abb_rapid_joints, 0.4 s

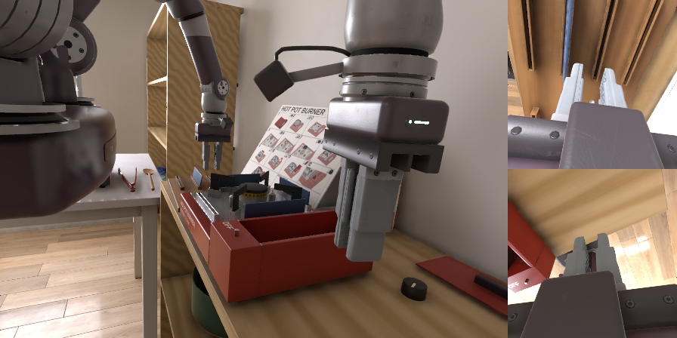R joints 23 19 15 122 0 25 -8, 349 -313 150, 0 0 -100, -26 -97 0, 14. L joints 22 22 42 88 0 28 64, 404 328 75, -1 -1 -100, 100 -6 -1, 23. Torso joints 717. Base. Camera 158 -492 262, 41 88 -22, 91 -41 7
T_ROB_R: MoveAbsJ [23.2,18.7,14.6,121.5,-0.2,25.2,-7.9], vmax, fine, tool0;
T_ROB_R: g_MoveTo 13.7;
T_ROB_L: MoveAbsJ [22.2,22.1,42.4,88.5,0.5,27.5,64.0], vmax, fine, tool0;
T_ROB_L: g_MoveTo 22.7;
Set_torso [716.8];
Set_base [0.0,0.0,0.0];

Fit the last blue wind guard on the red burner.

T_ROB_L: MoveAbsJ [22.6,20.4,43.4,90.5,0.5,26.3,63.6], vmax, fine, tool0;
T_ROB_L: g_MoveTo 29.7;
Set_base [0.1,0.0,0.0];
